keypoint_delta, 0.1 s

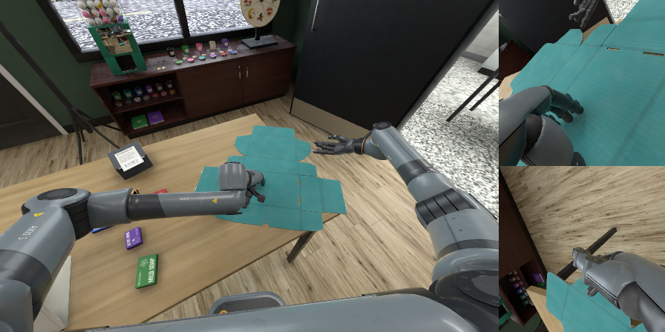R 320 535 609, -86 -16 48, -2 96 28, 1, tips 63 93 84, 31 127 112, 6 95 130, -20 128 113. L 14 596 360, -4 100 -6, -49 -7 -87, 96, tips 17 13 122, 29 -106 123, 6 -107 124, -18 -107 121. Base. Head -6 50. Camera 622, 0 77 64, 100 0 0

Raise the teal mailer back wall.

R498514502500505502500496499t501499500i500504496m500494500r500503497 L500514500500501500500500500t500500500i500501500m500500500r500500500
